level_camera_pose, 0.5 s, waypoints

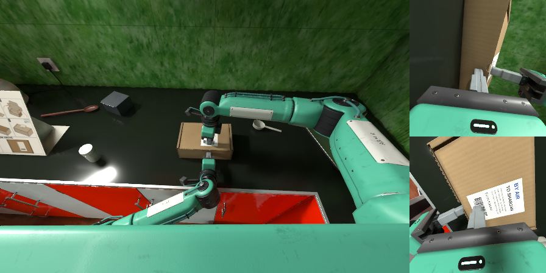R 21 563 409, -1 100 -6, 22 6 97, 0. L 18 596 358, 4 37 93, 3 -93 37, 0. Base. Head 0 52. Camera 653, 0 79 62, 100 0 0
R505641352499600494522506597000 L504649340504537593503407537000 B500500500 E500500

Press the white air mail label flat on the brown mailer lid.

R509632350499600492522508597015 L503644334504537593503407537000
